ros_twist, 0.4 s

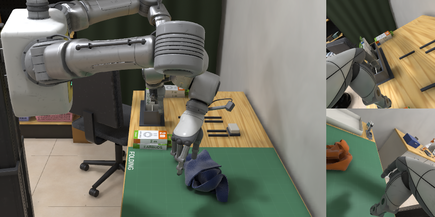R 446 -339 1014, -1 0 -100, -72 -70 1, 53, tips 11 4 134, 16 99 135, 7 47 80, -11 44 71. L 488 183 955, 14 2 -99, -15 -99 -4, 56, tips 11 -2 134, 16 -101 136, 7 -47 81, -11 -43 71. Base. Camera 143 -1241 1636, 22 88 -43, 97 -23 2

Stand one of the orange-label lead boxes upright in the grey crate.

right_twist: {linear: {x: 0.000, y: -0.002, z: -0.001}, angular: {x: 0.00, y: 0.00, z: 0.00}}
right_gripper: {position: 0.053}
right_thumb: {thumb_x: 0.000, thumb_y: 0.000, thumb_z: 0.000}
right_index: {index_x: 0.000, index_y: 0.000, index_z: 0.000}
right_middle: {middle_x: 0.000, middle_y: 0.000, middle_z: 0.000}
right_ring: {ring_x: 0.000, ring_y: 0.000, ring_z: 0.000}
left_twist: {linear: {x: 0.007, y: -0.191, z: -0.132}, angular: {x: -0.05, y: -0.07, z: -0.02}}
left_gripper: {position: 0.056}
left_thumb: {thumb_x: 0.000, thumb_y: 0.000, thumb_z: 0.000}
left_index: {index_x: 0.000, index_y: 0.000, index_z: 0.000}
left_middle: {middle_x: 0.000, middle_y: 0.000, middle_z: 0.000}
left_ring: {ring_x: 0.000, ring_y: 0.000, ring_z: 0.000}
cmd_vel: {linear: {x: 0.000, y: 0.000}, angular: {z: 0.000}}
